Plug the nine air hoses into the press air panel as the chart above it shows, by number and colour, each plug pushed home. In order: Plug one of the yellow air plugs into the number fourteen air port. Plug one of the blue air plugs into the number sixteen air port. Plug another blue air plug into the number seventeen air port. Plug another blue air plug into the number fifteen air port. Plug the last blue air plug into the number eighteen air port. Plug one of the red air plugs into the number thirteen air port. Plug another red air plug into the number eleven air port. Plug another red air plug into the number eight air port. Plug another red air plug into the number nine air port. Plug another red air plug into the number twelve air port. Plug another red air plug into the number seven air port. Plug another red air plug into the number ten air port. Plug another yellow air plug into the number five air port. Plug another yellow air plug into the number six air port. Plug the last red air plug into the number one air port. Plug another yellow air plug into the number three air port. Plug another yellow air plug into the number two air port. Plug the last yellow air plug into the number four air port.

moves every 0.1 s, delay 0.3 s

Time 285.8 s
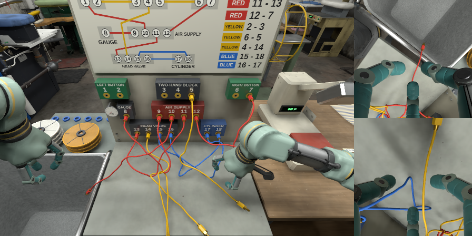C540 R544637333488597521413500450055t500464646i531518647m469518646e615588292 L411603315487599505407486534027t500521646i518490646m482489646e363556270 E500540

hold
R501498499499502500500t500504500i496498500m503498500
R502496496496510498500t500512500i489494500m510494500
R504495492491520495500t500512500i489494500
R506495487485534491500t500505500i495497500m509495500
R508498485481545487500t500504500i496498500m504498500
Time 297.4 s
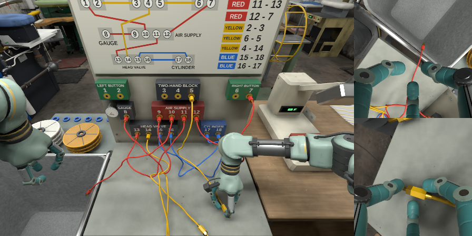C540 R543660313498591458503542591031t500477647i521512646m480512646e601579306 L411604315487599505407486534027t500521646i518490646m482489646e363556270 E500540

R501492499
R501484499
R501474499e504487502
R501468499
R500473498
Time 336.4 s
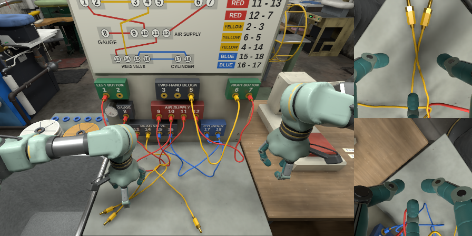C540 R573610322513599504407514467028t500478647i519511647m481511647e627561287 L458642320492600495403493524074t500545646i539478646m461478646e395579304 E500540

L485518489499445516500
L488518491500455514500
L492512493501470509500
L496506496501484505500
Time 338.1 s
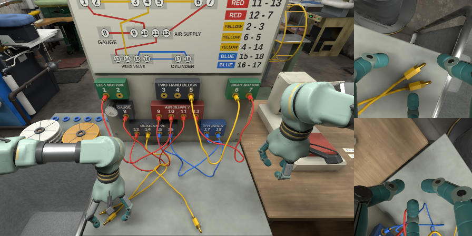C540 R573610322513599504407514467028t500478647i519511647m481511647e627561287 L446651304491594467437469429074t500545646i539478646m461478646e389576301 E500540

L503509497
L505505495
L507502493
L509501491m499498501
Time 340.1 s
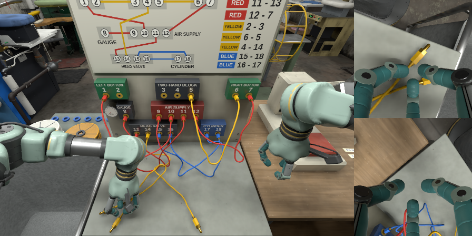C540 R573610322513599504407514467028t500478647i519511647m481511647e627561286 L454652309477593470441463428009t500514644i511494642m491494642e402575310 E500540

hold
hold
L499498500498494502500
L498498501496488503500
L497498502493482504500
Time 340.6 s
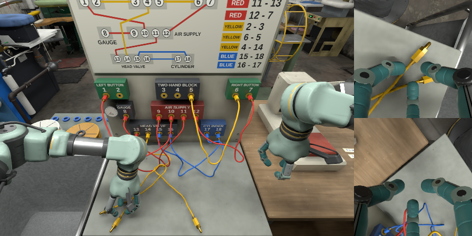C540 R573610322513599504407514467028t500478647i519511647m481511647e627561287 L454652310476593471441462428026t500521646i518490646m482489646e403575310 E500540

L497498502493481505500
L497498502494485504500
hold
hold
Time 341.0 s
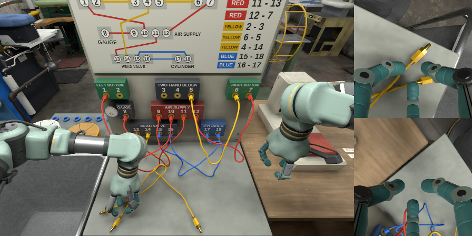C540 R573610322513599504407514467028t500478647i519511647m481511647e627561287 L454652310477591466449459425026t500521647i518490646m482489646e404574311 E500540

L499499499500499500500
hold
hold
L495504490495501502500
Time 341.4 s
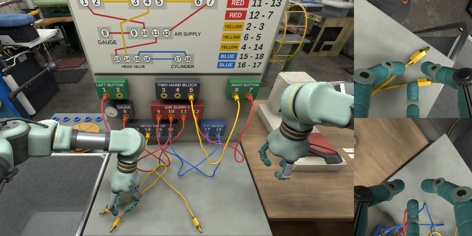C540 R573610322513599504407514467028t500478647i519511647m481511647e627561286 L453651311479588458461453421026t500521647i518490646m482489646e405573311 E500540

L491509482490501505500t500496498i495503498m505503498
L490515479488501506500t500498500i499501500m502501500
L492518483490501505500t500495499i495503498m506504498
L496518490t500491496i489506494m511507494
L498516495t500501501i501499501m498499501
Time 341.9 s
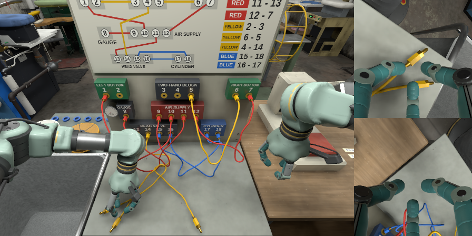C540 R573610322513599504407514467028t500478647i519511647m481511647e627561287 L452652309477586455461450423025t500520646i517490646m482490646e405574312 E500540

L499513498i505497503e503515497
L499510499e503512498
L499507499
L499504499t500501500
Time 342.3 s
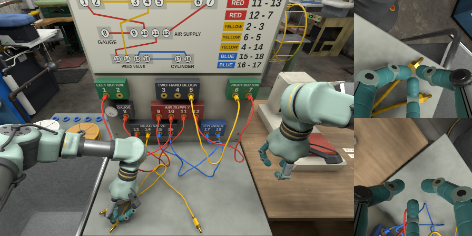C540 R573610322513599504407514467028t500478647i519511647m481511647e627561286 L450658305473581448463441428009t500514644i510494643m490494643e408578312 E500540

hold
Li501498501
hold
Lt500495500i497500501m503500501
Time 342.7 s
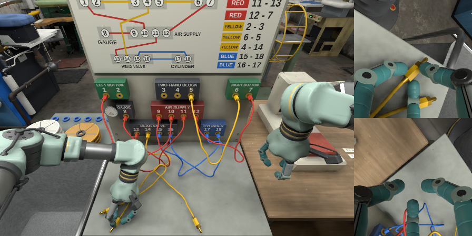C540 R573610322513599504407514467028t500478647i519511647m481511647e627561287 L450660305473581448463441428021t500519647i516492646m484492646e408581311 E500540

hold
Lt500495500i496500501m503500501
Lt500495500i501498501m499497501
Lt500497499i497500499m504500499
Lt500495497i493502496m508502496
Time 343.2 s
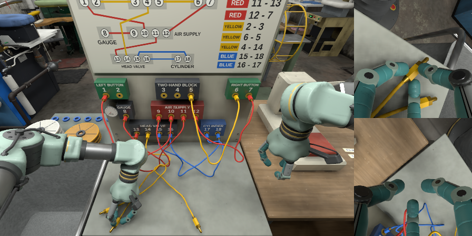C540 R573610322513599504407514467028t500478647i519511647m481511647e627561287 L450661305473581448463442428016t500516647i514494646m485494646e408581311 E500540

hold
Lt500495498i492503497m508503497
L499498498
L499494498t500495498i493502498
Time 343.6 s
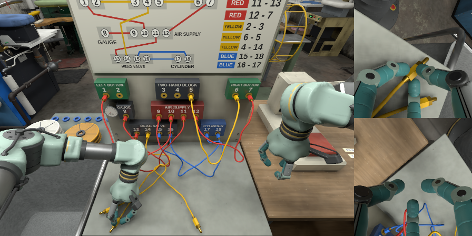C540 R573610322513599504407514467028t500478647i519511647m481511647e627561287 L450661305473581448463441428013t500514647i513494646m486494646e408581311 E500540

L499489498
L498483498i493502497
L499482499
L499486499t500498499i494502497m506501497
Li492502497m508502497
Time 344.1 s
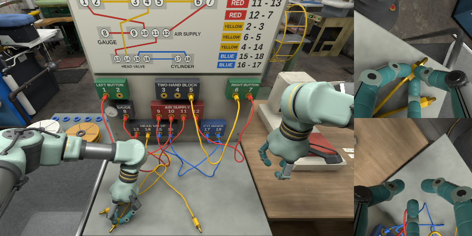C540 R573610322513599504407514467028t500478647i519511647m481511647e627561286 L450660305473581448463441428006t500509645i511496645m488496645e408580311 E500540

Lt500497499i491503496m509503496
Lt500497499i490503495m510503495
Lt500497498i489503494m511503494
Lt500497498i488504494m512504494
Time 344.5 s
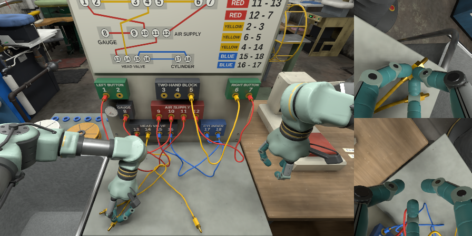C540 R573610322513599504407514467028t500478647i519511647m481511647e627561287 L450655305473581448463442428005t500507644i511496645m489496645e407577312 E500540

L501491501501503498500t500496498i487505493m513504493
L504481504502507495500t500496498i486505492m514505492
L511462510504517489500t500495497i485505491m515505491
L518444517506527483500t500494497i484506491m516506491
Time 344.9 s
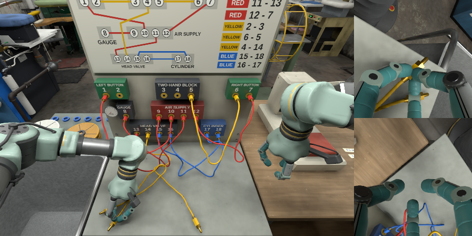C540 R573610322513599504407514467028t500478647i519511647m481511647e627561286 L450655305473581448463441428003t500506643i511497645m489496645e407576312 E500540

L524429524508537479500i483507490m517506490
L528422529509544477500t500493496i482507489m518507489e502459506
L530420532510550478500e506462506
L531421534512555480500
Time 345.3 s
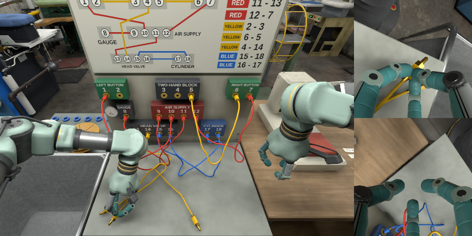C540 R573610322513599504407514467028t500478647i519511647m481511647e627561286 L453647307474585454449447432003t500505643i511497645m489497645e406571313 E500540

L531424536513558483500
L530429538515560486500
L530435539516561490500e518484507
L529440541517563494500i482508488e518493507
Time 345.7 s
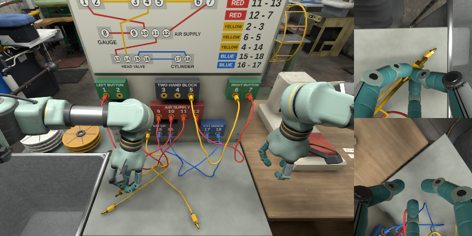C540 R573610322513599504407514467028t500478647i519511647m481511647e627561287 L462624318478594475412470463002t500505642i511497645m489497645e407558315 E500540

L528447541518563499500e519497507
L527453542519562503500e519500507
L526461543520561508500e519504507
Re498500502 L525466544522560512500e519515507
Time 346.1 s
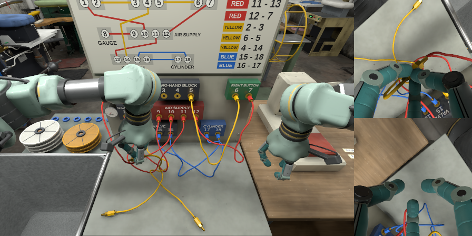C540 R573611322513599504407514467028t500478647i519511647m481511647e627562286 L472604331484599504404484521002t500505642i511497645m489497645e412551316 E500540

L523474545523558516500e518523507
L521482544523555518500e516531505
L518489544521547518500e516536504
L513495544517537516500
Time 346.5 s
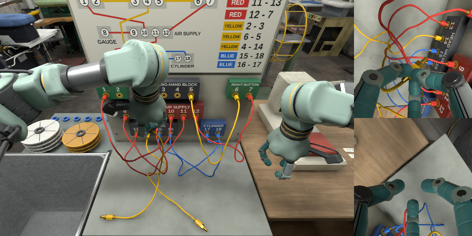C540 R573610322513599504407514467028t500478647i519511647m481511647e627561286 L480590345491594532436470571002t500504642i511497645m489497645e418551318 E500540

L508500539512525511500
L503503532507514507500
L500503521
hold
